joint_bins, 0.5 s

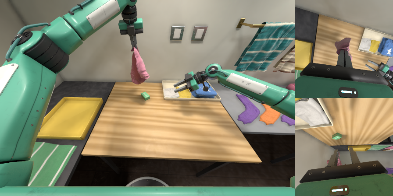R joints 82 56 -81 99 -59 53 122, 633 -181 955, 17 76 -63, -98 9 -15, 36. L joints 109 13 -79 56 90 -101 47, 743 72 1166, 22 -5 -97, 3 -100 6, 2. Torso joints 538. Base. Head 0 43. Camera 139 -1 1334, 73 0 -69, 0 -100 0

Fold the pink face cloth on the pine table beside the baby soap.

94 128 157 125 193 124 86 85 143 152 109 175 170 118 173 2 128 128 128 128 128 128
